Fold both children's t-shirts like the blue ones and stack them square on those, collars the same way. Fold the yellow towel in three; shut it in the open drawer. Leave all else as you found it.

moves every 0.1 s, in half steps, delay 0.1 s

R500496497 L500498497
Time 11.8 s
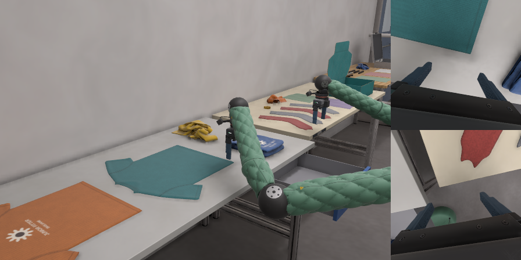C518 R674644750500600500565500576110e789640731 L545650633500600500565500576110e567644519

R500494497 L500496497
R500490497e487498500 L500490497e503496510
R500482497e487490500 L500482497e502488509
R500476497e488482501 L500476497e502480509
R500470497e488478501 L500472497e502478509
R500462497e487472500 L502464499e503470510
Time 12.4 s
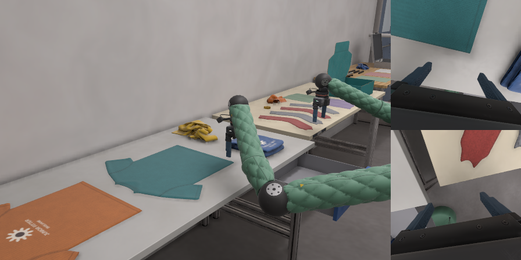C518 R674641750500600500565500576110e789637731 L545647633500600499565501576110e567641519

R500456497e487466500 L502458499e503462510
R500452497e487462500 L500454497e503460510
R500448497e486458501 L500448497e501458512
R500444497e484458502 L500446497e500456513
R500450497e486464501 L500452497e501460512
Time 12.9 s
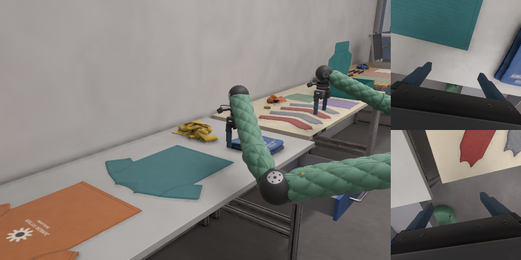C518 R674630750500600500565500576110e788626731 L545635633500600500565500576110e567630519

R500458497e487466500 L500458497e503464510
R500454497e487462500 L500454497e503460510
R500454497e487462500 L502456496e502460509
R500454497e487462500 L502456496e502460509
R500454497e487462500 L500456497e501460512
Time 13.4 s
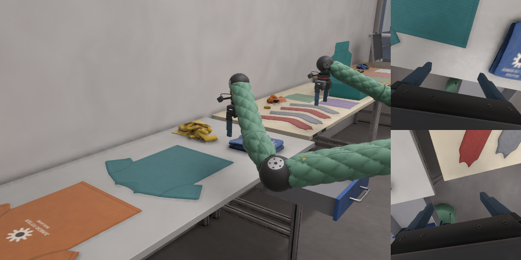C518 R674617750500600500565500576110e788614731 L545623633500600500565500576110e567618519

R500454497e486462501 L500454497e501460512
R500456497e486464501 L500456497e501462512
R500458497e486468501 L500460497e501464512
R500456497e486468501 L500458497e501464512
R500462497e486470501 L500464497e501468512
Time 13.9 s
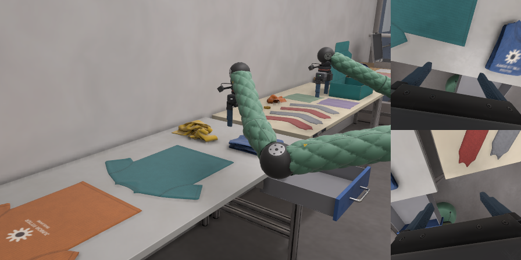C518 R674606750500600500565500576110e788603731 L546611633500600499565501576110e567607519

R500464497e487472500 L500464497e502470513
R502462496e487470500 L500462497e504468512
R502456496e486464501 L500456497e501462512
R500456497e486466501 L500458497e501464512
R499464496e484472499 L502466496e503470510
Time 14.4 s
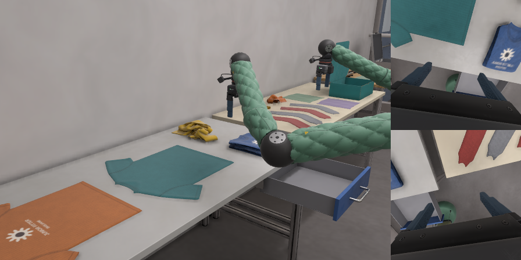C518 R675596750500600500565500576110e789592731 L545601634500600500565500576110e567597520

R499460496e484468499 L500460497e503464510
R500456497e486464501 L500458497e501460512
R500456497e486466501 L500460497e501464512
R500458497e483468500 L500460497e502466513
R500460497e484466499 L500458497e502464513
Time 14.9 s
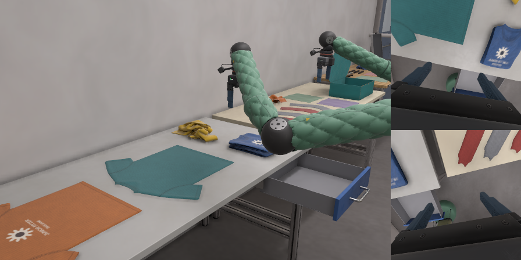C518 R674586750500600500565500576110e788582731 L545591634500600499565501576110e567587519

R502458496e486464501 L502458496e501462512
R502458496e484468502 L502460496e501464512
R500462497e483472500 L499464496e502470513
R499460496e483468500 L499462496e502466513
R499458496e483466500 L500460497e502464513
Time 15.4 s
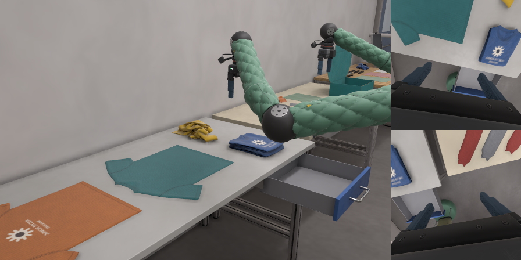C518 R675575750500600500565500576110e789572731 L545580633500600500565501576110e567577519

R500458497e484466499 L500458497e502462513
R500456497e484462499 L500456497e502460513
R502452496e486460501 L502454496e502458513
R502452496e483462500 L502456496e502458513
R500454497e483462500 L500454497e502458513
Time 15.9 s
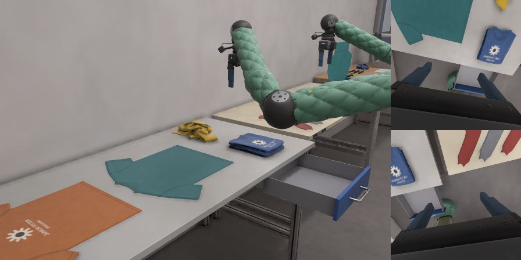C518 R674564750500600500565500576110e789560731 L545569634500600500565501576110e567565519

R499454496e483460500 L500454497e501456514
R499454496e483462500 L500456497e502460513
R500460497e484464499 L499462496e502462513
R502468496e487470500 L502468496e503466510
R502474496e486478501 L502476496e501476512
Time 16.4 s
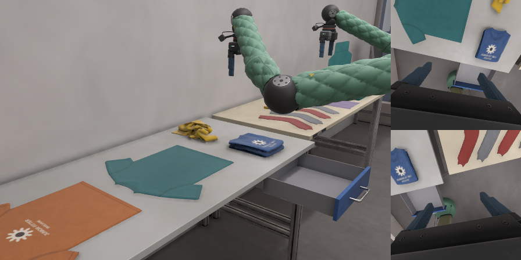C518 R674553750500600500565500576110e789549731 L545558634500600499565501576110e567554519

R500482497e483490500 L500482497e501486514
R500488497e480500500
R499492496e483500500 L500492497
Re486502501
hold
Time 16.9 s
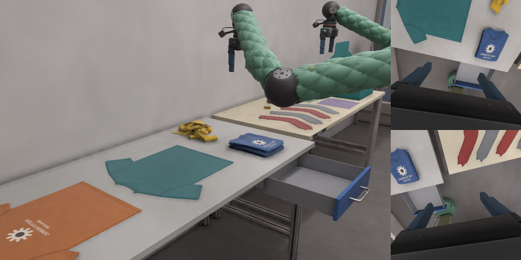C518 R674549750500600500565500576110e789545731 L545555634500600499565501576110e567549519

hold
hold
R501498494500498500460 L502498493500502500460
R502500489500494500460e491490502 L507502490500506500460e496488498
R501506482500490500460e501478504 L517506485500510500460e494476485
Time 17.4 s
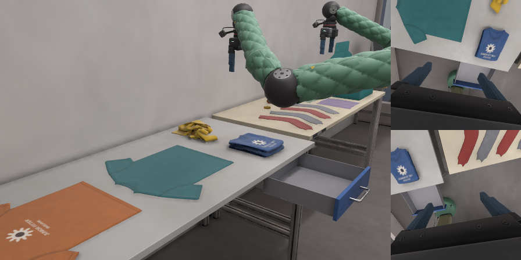C518 R674550750500600500564500577110e790545731 L546555633500600499566501576108e567549518

R503508473500484500460e505474504 L523508478500516500460e492472476
R504514465500478500460e505478504 L531512472502522499468e493474470
R505518459501474502500e507478502 L538516467502526499500e493472463
R504522452500470500500e506484501 L545520464500530500500e493468460
R504524452500466500500e500496500 L549522462500534500500e495466459
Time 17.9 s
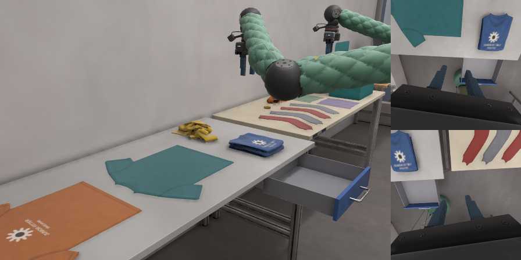C518 R675555741500600500548500588044e796537732 L554559627499600500579501562043e565542507

R505528449500466500500 L550524460502534499500e499482461
R505528449500466500500 L549524462502534499500e502504466
R503526450500466500500 L549524462500534497500
R505526449500466500500 L550524460499534498500
R505526449498466501500 L549522462500534500500
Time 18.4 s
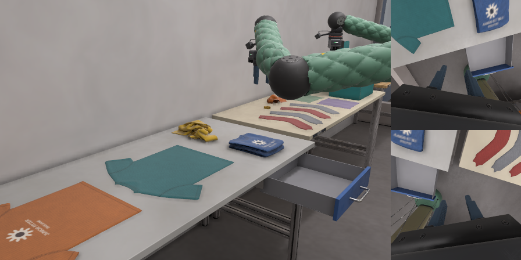C518 R676563728500600501517499599044e799538731 L568567617500600500594500533043e565538494

R504528448498466501500 L549522459500534500500
R505526449499466498500 L549524459499534498500
R505524449500468500500 L549524462499534498500
R505528449500466500500 L549524462502534499500
R506528451500466500500 L550524460502532499500
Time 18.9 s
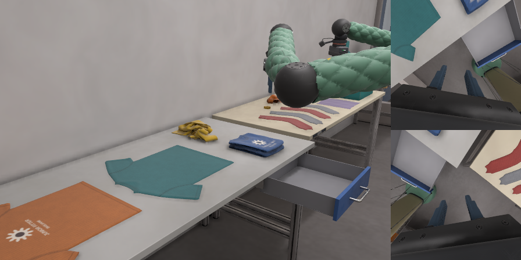C518 R677571715500600500484500599044e801541730 L581574607500600500600500500043e567541484

R504526452500468500500 L549522462500532500500e505502476
R505528449500466500500 L550524460500534500500e506504478
R505528449500466500500 L549524462499534498500
R506526451500466500500 L550524463499534498500
R504526452500466500500 L549522462500534500500
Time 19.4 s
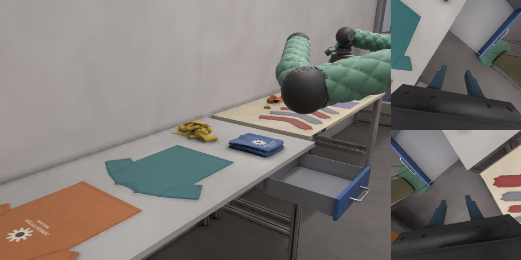C518 R679580702500600500453499588044e800544730 L595581596500600500595500468043e569542474

R506528451500466500500 L550524460500534500500
R506526454500470500500 L547522463500530500500
R504522458500472500500e483512500 L541518467500528500500
R504518465500476500500e483508500 L535516474500524500500
R503512473500484500500 L527512480500518500500
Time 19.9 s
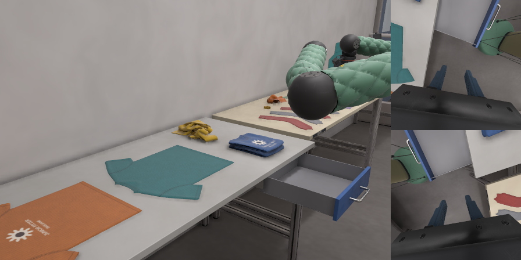C518 R680587690500600501429499570044e799548729 L607588587499600500581501442043e571544467

R503508483499488498500 L519506486499512498500
R503502490500492500500 L511502492499506498500
R502500493
hold
hold
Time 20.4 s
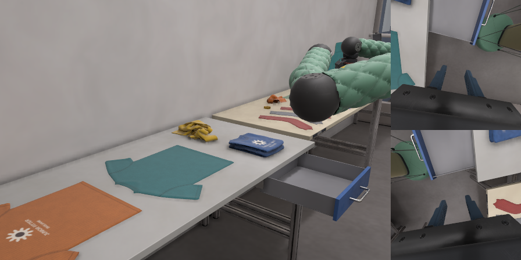C518 R680590686500600501424500564044e798549729 L610590585500600500577500436043e572545465

hold
hold
hold
R503494498 L502496496
hold
L503496498
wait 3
B501504500
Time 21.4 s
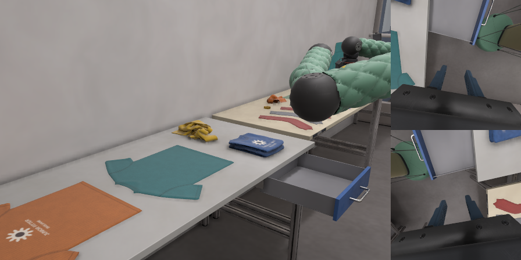C518 R680589686500600501424499565044e798549729 L610589584500600500577500436043e572545465

B503511500
B506517500
B508525500
B510532500
B512539500
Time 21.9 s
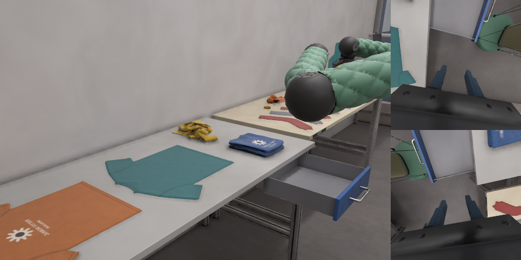C518 R674589682500600500424499565044e790549725 L604589581500600500577500436043e566545460

B514542500
B515547500
B516552500
B518556500
B519558500
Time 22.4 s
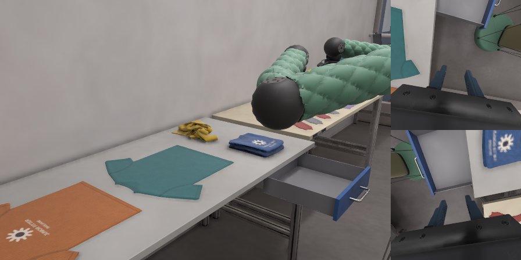C518 R652589668500600500424500565044e769549711 L582589567500600500577500436043e544545447

B518559501
B518559501
B519558500
B518557500
B517554500
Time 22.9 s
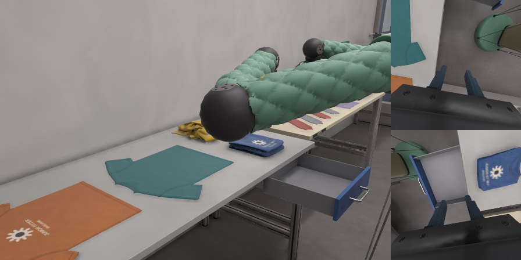C518 R622589650500600501424499565044e740549693 L553589548500600500577500436043e515545428

B517552500
B515548500
B513541500
B512537500
B509529500
